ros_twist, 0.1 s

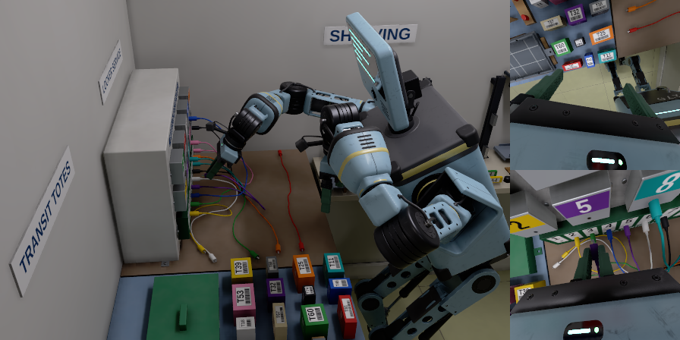R 665 -131 194, 57 1 -82, 0 -100 -1, 13. L 356 214 334, 0 0 -100, -48 -88 0, 110. Base. Camera 626 1227 1056, -6 -84 -53, -100 8 -1

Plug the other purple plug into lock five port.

right_twist: {linear: {x: 0.054, y: -0.002, z: -0.007}, angular: {x: 0.00, y: 0.00, z: 0.00}}
right_gripper: {position: 0.000}
left_twist: {linear: {x: 0.000, y: 0.000, z: 0.000}, angular: {x: 0.00, y: 0.00, z: 0.00}}
left_gripper: {position: 0.110}
cmd_vel: {linear: {x: 0.000, y: 0.000}, angular: {z: 0.00}}
